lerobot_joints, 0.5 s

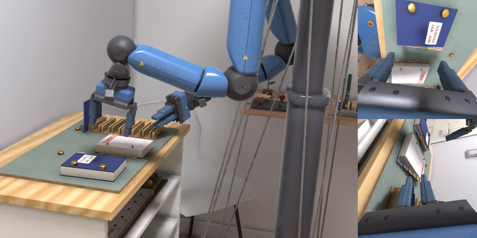R joints -10 -29 98 85 -41 -9, 341 -23 939, 56 76 -33, 22 25 94, 18. L joints 12 -7 117 11 -102 -105, 418 245 992, 17 -16 -97, 98 -8 19, 94. Torso joints 835. Base. Camera 11 1573 1412, 16 -95 -27, -98 -17 4
{"right_j1.pos": -9.6, "right_j2.pos": -29.0, "right_j3.pos": 97.6, "right_j4.pos": 84.8, "right_j5.pos": -41.3, "right_j6.pos": -9.2, "right_grip.pos": 19, "left_j1.pos": 12.3, "left_j2.pos": -6.5, "left_j3.pos": 116.7, "left_j4.pos": 11.4, "left_j5.pos": -102.0, "left_j6.pos": -104.8, "left_grip.pos": 100, "t1.pos": 834.8, "forward.pos": 0.0, "left.pos": 0.0, "turn_left.pos": 0.0}

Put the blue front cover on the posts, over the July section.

{"right_j1.pos": -8.5, "right_j2.pos": -23.9, "right_j3.pos": 109.1, "right_j4.pos": 39.9, "right_j5.pos": -48.4, "right_j6.pos": 41.0, "right_grip.pos": 19, "left_j1.pos": 12.3, "left_j2.pos": -6.5, "left_j3.pos": 116.7, "left_j4.pos": 11.4, "left_j5.pos": -102.0, "left_j6.pos": -104.8, "left_grip.pos": 100, "t1.pos": 834.8, "forward.pos": 0.0, "left.pos": 0.1, "turn_left.pos": 0.0}
